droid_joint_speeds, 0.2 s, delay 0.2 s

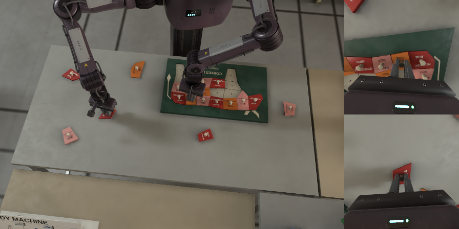R joints 102 87 -129 102 -63 -5 -50, 356 -467 23, 0 0 -100, -45 -90 0, 12. L joints 96 -4 -119 98 -60 1 -16, 352 -66 38, 1 0 -100, -45 -89 0, 13. Torso joints 742. Base. Camera 1060 -284 1345, -44 8 -90, 16 99 1

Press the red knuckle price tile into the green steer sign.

[-0.01, -0.02, 0.00, -0.03, 0.01, 0.02, -0.01, 1.00, -0.06, -0.03, -0.05, -0.08, 0.03, -0.02, -0.04, 1.00, -0.001, -0.001, 0.001, 0.00]
